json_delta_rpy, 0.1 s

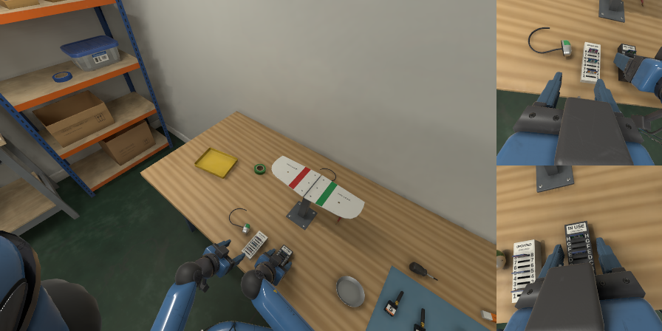R 404 -61 24, 61 -38 -69, -52 -85 0, 64. L 393 113 67, 64 -42 -64, -54 -84 0, 64. Base. Camera 108 13 872, 66 11 -74, 16 -99 0

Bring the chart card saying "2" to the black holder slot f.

{"right": {"position": {"x": -4.4, "y": 3.2, "z": 4.6}}}
